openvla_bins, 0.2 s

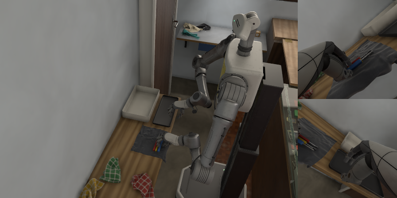R 178 116 1825, -18 71 68, -94 -32 9, 34, tips 15 26 134, 25 76 135, 7 76 135, -11 76 131. L 81 289 1716, -50 57 66, 80 59 10, 10, tips 16 -38 134, 24 -64 136, 6 -63 135, -12 -59 131. Base. Camera 1371, 1 -75 -66

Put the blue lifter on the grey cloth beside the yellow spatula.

128 128 128 128 128 128 83 128 128 128 128 128 128 128 128 128 128 128 128 128 128 128 128 128 128 0 128 130 130 128 126 129 128 127 129 128 128 128 128 128 128
